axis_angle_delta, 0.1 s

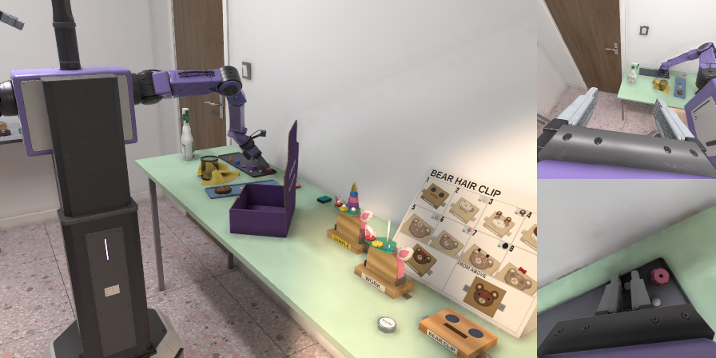R 157 -782 22, -16 -59 -79, -97 26 -1, 19. L 438 110 637, 17 -87 -47, -98 -12 -15, 94. Base. Camera -1493 200 647, 80 -49 -34, -52 -86 0

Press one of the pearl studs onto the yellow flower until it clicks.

right position: 0.0 0.1 0.0; gripper: 0.0
left position: 0.0 0.0 0.0
base: 0.0 0.0 0.0
